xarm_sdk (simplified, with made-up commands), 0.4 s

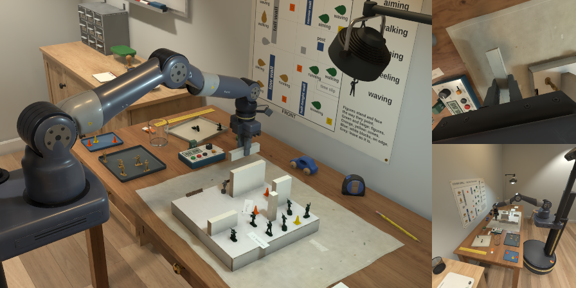R 725 40 94, -1 -1 -100, 0 -100 1, 19. Base. Camera -243 -1059 861, 54 71 -45, 80 -60 2
arm.set_servo_cartesian([724.7, 40.4, 94.2, 179.5, 0.4, -0.1])
arm.set_gripper_position(147)
base.move(0.0, 0.0, 0.0)

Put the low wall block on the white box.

arm.set_servo_cartesian([721.8, 39.2, 142.8, 179.5, 0.4, -0.1])
arm.set_gripper_position(118)
base.move(-0.1, 0.0, 0.0)
